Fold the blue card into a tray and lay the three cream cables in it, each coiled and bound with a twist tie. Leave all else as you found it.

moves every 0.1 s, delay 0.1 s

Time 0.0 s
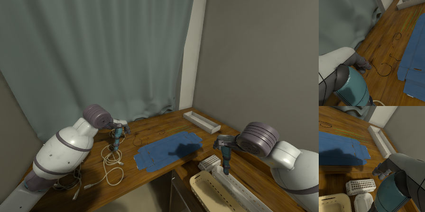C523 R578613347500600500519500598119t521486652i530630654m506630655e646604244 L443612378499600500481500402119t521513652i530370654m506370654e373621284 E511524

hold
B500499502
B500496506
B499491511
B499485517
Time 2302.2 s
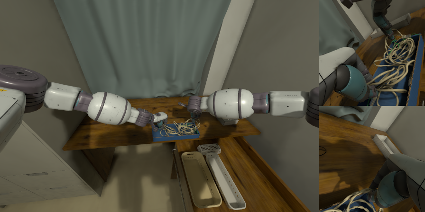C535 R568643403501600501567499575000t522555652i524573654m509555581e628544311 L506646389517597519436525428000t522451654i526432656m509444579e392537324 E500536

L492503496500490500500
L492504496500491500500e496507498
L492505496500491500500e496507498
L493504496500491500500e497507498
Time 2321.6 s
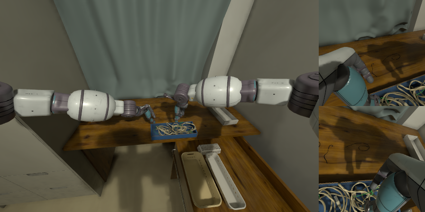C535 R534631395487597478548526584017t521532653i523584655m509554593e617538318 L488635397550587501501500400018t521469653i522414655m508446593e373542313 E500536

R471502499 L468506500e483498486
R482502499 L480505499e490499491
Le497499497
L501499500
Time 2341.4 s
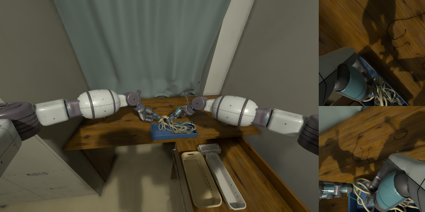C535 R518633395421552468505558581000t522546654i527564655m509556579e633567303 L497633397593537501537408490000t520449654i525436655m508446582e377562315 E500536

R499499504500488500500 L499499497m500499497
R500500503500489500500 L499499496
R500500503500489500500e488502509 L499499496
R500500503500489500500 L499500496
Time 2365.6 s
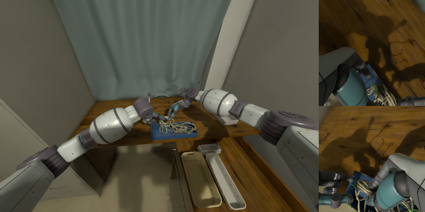C535 R518633397448552433464558573000t522546654i527564655m509556579e613573317 L498633391571563533571435472045t521486653i521397654m509445593e389608302 E500536

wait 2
L500499500
hold
L501499500
hold
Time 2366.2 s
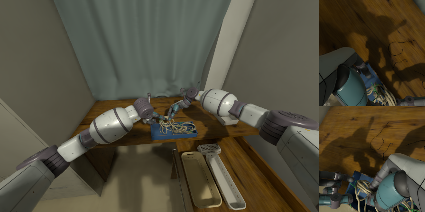C535 R518633397448552433464558573000t522546654i527564655m509556579e613573317 L498633391571563533571435472045t521487653i521397654m509445593e389608302 E500536

hold
L500499501
hold
L502501501
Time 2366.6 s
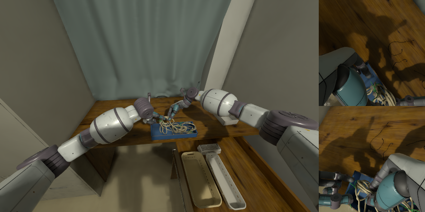C535 R518633397448552433464558573000t522546654i527564655m509556579e613573317 L498633391571563533571435472045t521487653i521397654m509445593e389608303 E500536

L504504501
L506505502
L506505503
L504503502
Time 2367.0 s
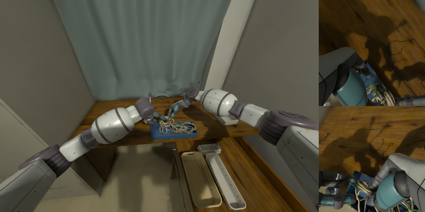C535 R518633397448552433464558573000t522546654i527564655m509556579e613573317 L499634392571563533571435472045t521487653i521397654m509445593e390608303 E500536

hold
L500500500t500498500i500501500
Lt500495500i500505500
Lt500492500i500508500
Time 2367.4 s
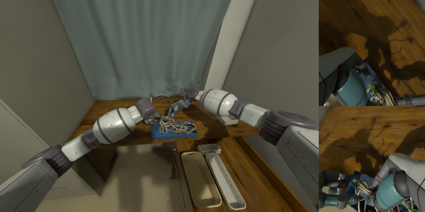C535 R518633397448552433464558573000t522546654i527564655m509556579e613573317 L500635392571563533571435472045t521487653i521397654m509445593e391608303 E500536

Lt500489500i501510500
Lt500489500i501511500
Lt500500501i500502500
Lt500497500i500505500m500500499
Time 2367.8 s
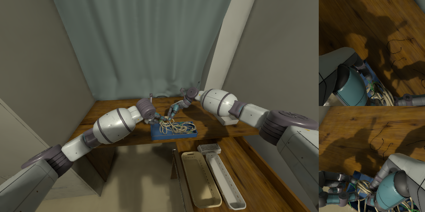C535 R518633397448552433464558573000t522546654i527564655m509556579e613573317 L500635392571563533571435472032t521478653i522406654m509445593e391608303 E500536

Lt500502500i500501500m499500500
Lt500496500i501504500
Lt500496500i500503500m500500501
Li500503500
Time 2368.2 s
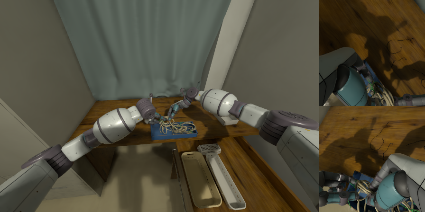C535 R518633397448552433464558573000t522546654i527564655m509556579e613573317 L500635392571563533571435472027t521475653i522411655m508445592e391608303 E500536

Lt500496499i500504499m500500499
Lt500501500i500501500m500501500
Lt499500500m500501500
Lt500494499i501507499m500500499
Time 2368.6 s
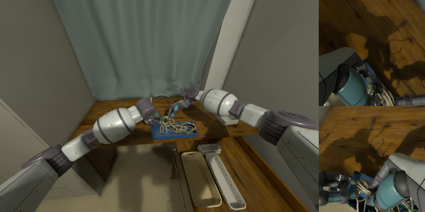C535 R518633397448552433464558573000t522546654i527564655m509556579e613573317 L500635392571563533571435472021t522471653i522414654m508445593e391608303 E500536

Lt501486497i502514497m500501496
Lt502483496i503517496
Lt501488497i501512497m500500496
L499500500t500500501i500500501m500500496
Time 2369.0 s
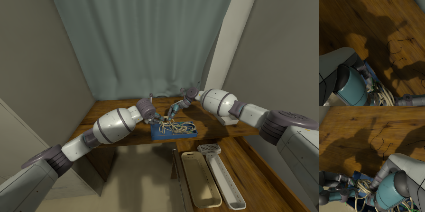C535 R518633397448552433464558573000t522546654i527564655m509556579e613573317 L500635392571563533571435472005t522461651i524424652m509447590e391608303 E500536

Lt499507503i499493503m500500496
Lt499506502i499494502m500500496
L500501500t499502501i499498501m500499498
Lt500504501i499495501m500499507
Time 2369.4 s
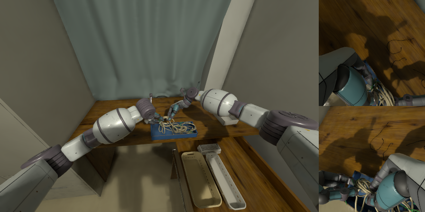C535 R518633397448552433464558573000t522546654i527564655m509556579e613573317 L500635392571563533571435472007t522462652i524423654m509447585e391608303 E500536

Lt500507501i499493501
L499500500i499493500m500500506
Lt500504500m500500503
Lm500500502
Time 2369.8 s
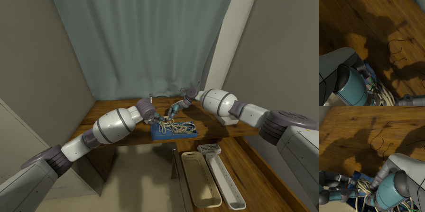C535 R518633397448552433464558573000t522546654i527564655m509556579e613573317 L500635392571563533571435472018t521469653i523415655m509446591e391608303 E500536

hold
hold
hold
L500501500
L500501500499500500500
